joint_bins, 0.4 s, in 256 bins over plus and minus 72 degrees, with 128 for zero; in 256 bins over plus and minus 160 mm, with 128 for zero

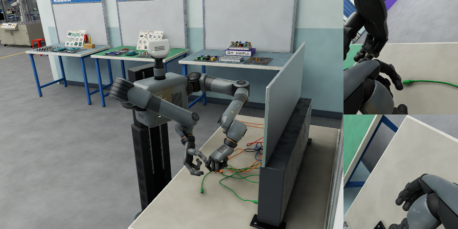R joints 114 62 -118 120 -126 65 64, 577 -168 173, 96 15 -25, -11 -60 -79, 36, tips 17 21 123, 26 73 125, 6 73 125, -13 41 67. L joints 80 41 -78 90 113 -53 -43, 549 -49 90, -1 1 -100, 15 99 1, 14, tips 18 -25 108, 26 -68 109, 6 -43 75, -13 -40 67. Torso joints 662. Base. Camera 1465 -947 921, -75 54 -39, 60 80 -6

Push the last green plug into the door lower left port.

137 154 121 141 129 128 123 95 128 128 128 128 128 128 128 128 128 128 128 128 128 88 132 82 130 116 102 38 128 128 128 128 128 128 128 128 128 128 128 128 128 128 128 128
